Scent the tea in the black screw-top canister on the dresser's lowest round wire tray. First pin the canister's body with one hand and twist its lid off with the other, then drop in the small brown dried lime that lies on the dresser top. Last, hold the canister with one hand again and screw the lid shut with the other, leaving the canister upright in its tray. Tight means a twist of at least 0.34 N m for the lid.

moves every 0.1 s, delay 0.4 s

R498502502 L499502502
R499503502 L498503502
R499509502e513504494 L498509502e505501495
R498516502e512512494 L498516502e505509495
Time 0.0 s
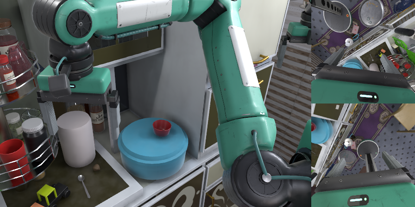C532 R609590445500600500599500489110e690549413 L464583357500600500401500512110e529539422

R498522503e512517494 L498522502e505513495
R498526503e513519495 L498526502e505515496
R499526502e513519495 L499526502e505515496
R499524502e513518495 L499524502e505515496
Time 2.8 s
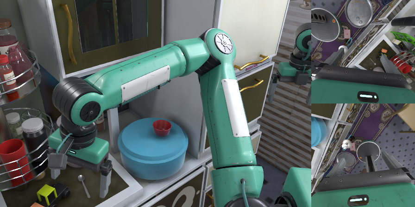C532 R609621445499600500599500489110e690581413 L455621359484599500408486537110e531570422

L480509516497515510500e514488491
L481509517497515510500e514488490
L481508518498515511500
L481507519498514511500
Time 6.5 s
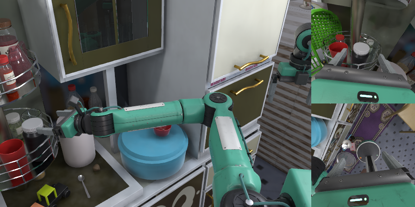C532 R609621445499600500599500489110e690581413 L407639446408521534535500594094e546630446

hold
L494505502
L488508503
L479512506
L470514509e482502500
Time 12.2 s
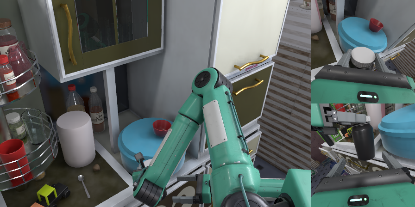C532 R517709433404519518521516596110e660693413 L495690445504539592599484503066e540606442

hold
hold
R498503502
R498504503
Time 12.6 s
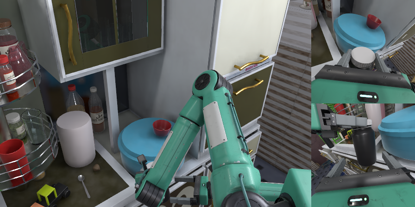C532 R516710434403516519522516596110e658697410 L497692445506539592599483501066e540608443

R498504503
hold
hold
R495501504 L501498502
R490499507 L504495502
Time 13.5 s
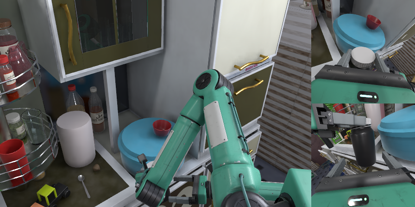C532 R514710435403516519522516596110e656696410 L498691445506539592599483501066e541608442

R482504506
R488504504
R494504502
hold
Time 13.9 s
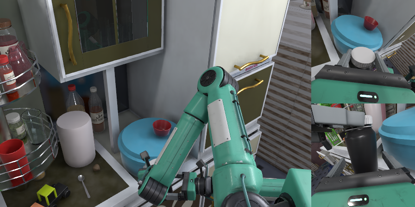C532 R503710439403516519522516596110e644690412 L500689445507539592598483500066e544605442

hold
R498502502500500500460
R498502502500500500460
R498503501500500500460
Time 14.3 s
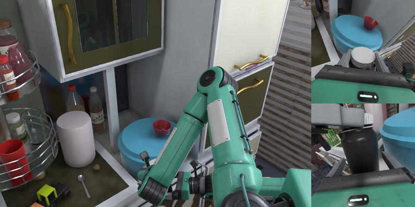C532 R500711440403516519522516596110e640689412 L500689445507539592598483500066e544605442

R498503501499500500460
R498502501499500500490 L500502502500500500530
R499502501500500500490
R499502501500500500490 L499502501
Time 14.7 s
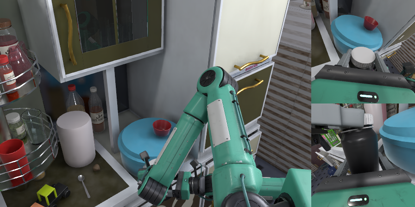C532 R500711440403516519522516596079e640689411 L500689445507539592598483500066e544605442

hold
hold
L499502501496503500500
L500503500491506499500
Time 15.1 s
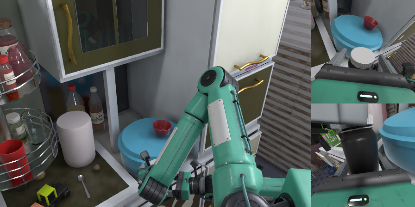C532 R500711440403516519522516596079e640690411 L500689445507540592599483500096e544605442

L500503500487509499500
L500503500486511500500
L500503499485511500500
L499503499485511500500e521492496
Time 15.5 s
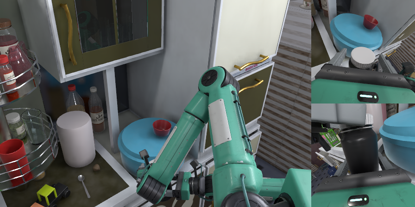C532 R500711440403516519522516596079e640690411 L500689445510543590598483498096e545605442

L499503499485511501500
L499502499485512502500
L499502500485512502500
L499502500485511502500
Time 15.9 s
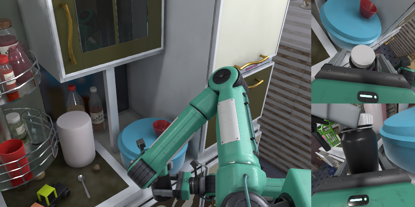C532 R500711440403516519522516596079e640690411 L501689444523562575597480486096e552604441

L499502500485511503500
L499502500486512504500
L499502500486512504500
L498502499486512504500
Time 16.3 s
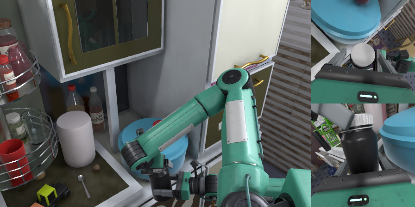C532 R500711440403516519522516596079e640690411 L501689443533577554594478473096e558606441

L498502500487512505500
L498502500487512506500
L499501500487512506500
L499501501487512506500
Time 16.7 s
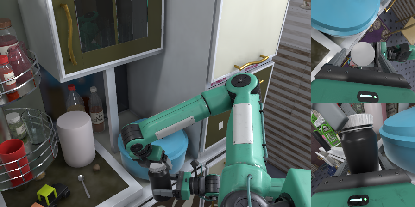C532 R500711440403516519522516596079e640690411 L501689443536589529589477462096e564609441

L498502501488512507500
L497501501488512507500
L498501500490511506500
L499501501492508506500
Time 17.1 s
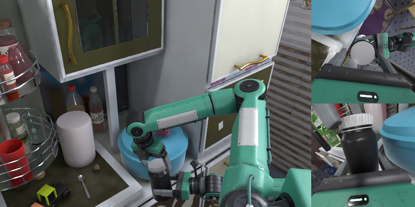C532 R500711440403516519522516596079e640690411 L500689442530595504583475450096e570614440

L499502501495505504500
hold
hold
L499503505
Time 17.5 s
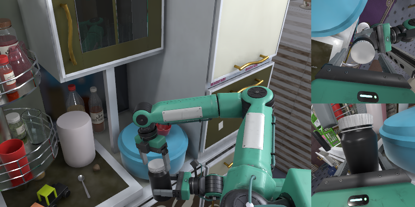C532 R500711440403516519522516596079e640690411 L500689442518597482576475440096e578621439

L500504508500500499460
L500503506500500499460
L499502503500500500460
R498502501 L499502502500500500460
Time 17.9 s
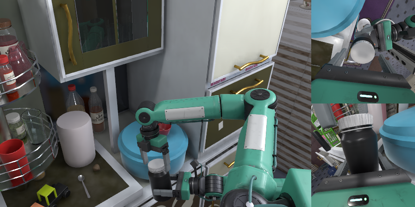C532 R500711440403516519522516596079e640690411 L500689442516597480575475439096e578622439

L499502501500496501490
L499502501496478505490e511496495
L498501502493458509490
L498501502491448511500
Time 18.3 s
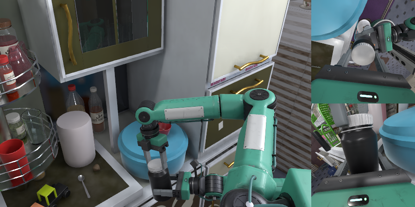C532 R500711440403516519522516596079e640690411 L500689443517597480575474439067e578622439

L499502502491447511500
L499502502491448511500
L499501502491447511500
L499501502492448511500
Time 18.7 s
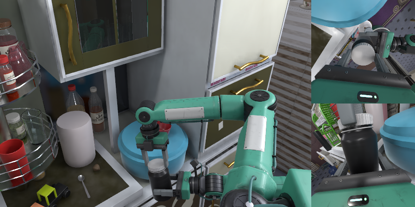C532 R500711440403516518521516596079e640689412 L500689443517597480597481488067e579625439

L499501502492448510500
L499501503492447510500
L499501503492448510500e508501497
R498503501499500500500e508505499 L499501503492448511500
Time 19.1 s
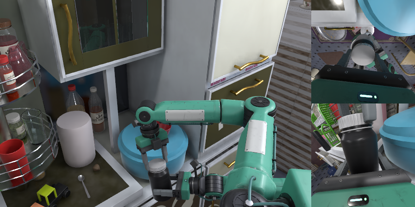C532 R500711440403516519522516596079e640690411 L500689443516597479583498555067e579629439

L499501502493447511500e510498496
R498503500 L499502503493448511500e509485496
L499500504493448511500
L499501503493448511500e510497496
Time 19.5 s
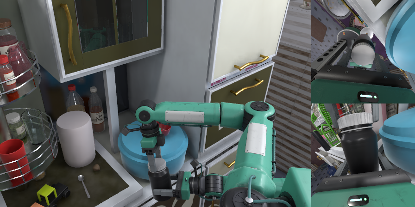C532 R500711440403516519522515596079e640689411 L500689443516596478508521598067e579635439

L498501503493448511500e510494496
L498501503492448512500e508484496
L498501503492448512500
L498500503492448512500
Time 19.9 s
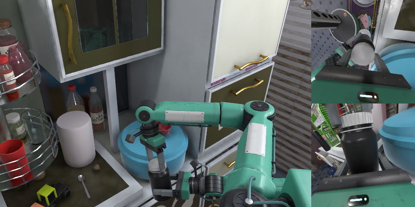C532 R500711440403516520522516596079e640690411 L500689443517596478441528576067e579633439

L498501503492448512500e510503496
L498501503492449512500e511487495
L498501503491448512500e508485496
L498500502491448512500
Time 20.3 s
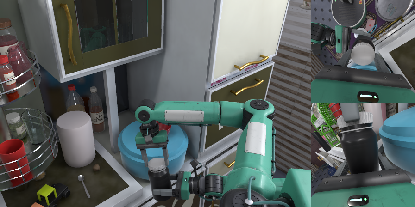C532 R500711440403516519522517596079e640690411 L500688443518596479402519505067e579632439

L497500503492452511500
L497499503495470507500
L498497503
L498498502
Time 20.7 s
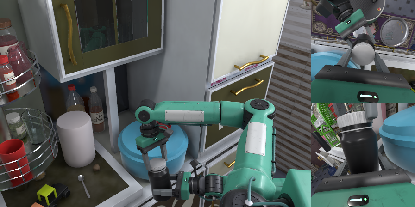C532 R500711440403516519522517596079e640690412 L500688444518596480427499432067e579632439

L498500502500500500500
hold
hold
L497496503
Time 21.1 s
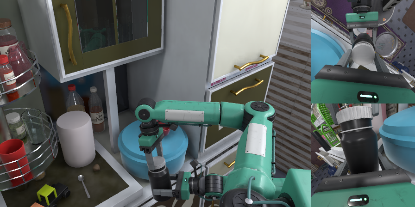C532 R500711440403516519522517596079e640690411 L500687444517597480456489411067e579634439

L493490505
L482484507501502501500
L470482509502503501500e486480504
L459490509504504502500
L452502508505506503500
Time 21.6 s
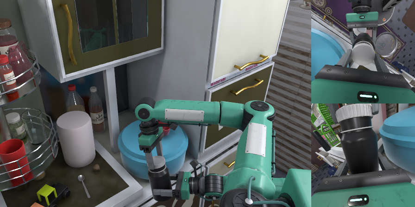C532 R500711440403516519522516596079e640690411 L499685445517597480456489411067e578632440

L450512508505507503500
L453519508505507504500
L458528507506507504500
L464536506507508504500
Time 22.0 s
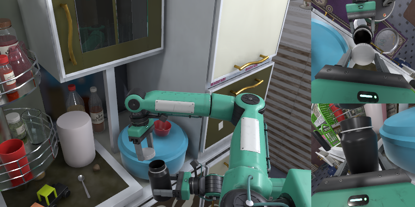C532 R500711440403516519522516596079e640690411 L485679448513598484452492413067e564628444

L473543505506508505500
L481548505505507504500
L487551505505505503500
L490551504504504503500
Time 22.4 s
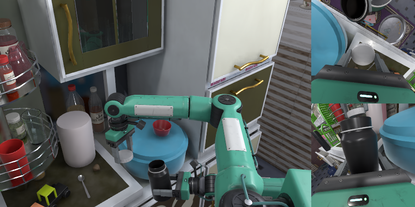C532 R500711440403516519522516596079e640690411 L467686450508599490444496417067e553632446

L493544502502503502500
L496537502
L498526502
L499518501
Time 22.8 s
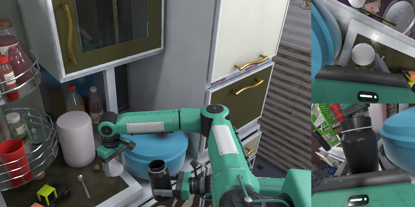C532 R500711440403516519522516596079e641690411 L458706452502600498436500423067e547642446

L498513501
L499511501
L499507502
L499505502500500500500
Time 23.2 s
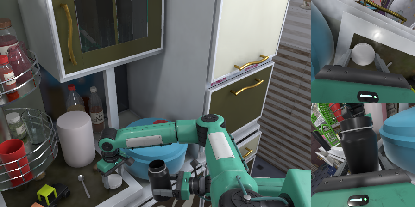C532 R500711440403516519522516596079e641690411 L456722452500600500434500425067e545652445

hold
hold
L499505502499500500527
hold
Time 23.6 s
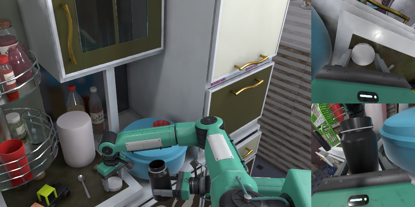C532 R500711439403516519522516596079e640690411 L456724452500600500434501425067e544653445

hold
L499502501
L499498501
L499491502
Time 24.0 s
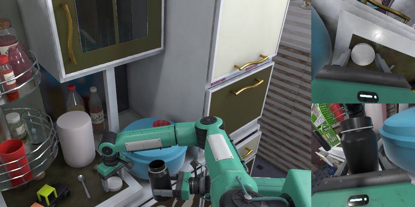C532 R500711440403516519522516596079e640690411 L456725452501600500434501425083e544653445

L496480505501500501481
L492469509502500502500
L484467518503500504500
L474473530506500507500
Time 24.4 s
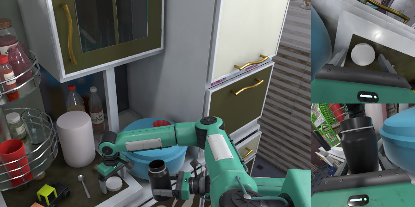C532 R500711440403516519522516596079e640690411 L456723452500600500434500425094e544652445

L467485537508500509500
L466497539509499510500
L471506532508499510500
L481511520506500507500
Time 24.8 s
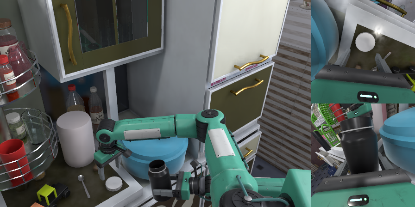C532 R500711440403516519522516596079e641690411 L451710458495600504434500425075e544646446

L491511510504500504500
hold
L499503502500500501500
hold
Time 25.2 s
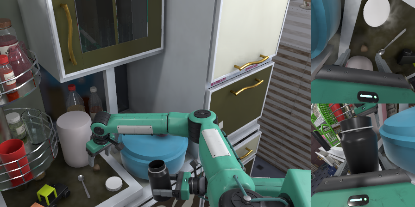C532 R500711440403516519522516596079e641690411 L438709473481597517434500425075e537647445

hold
L496508501
L494514501500500500497
L493521503
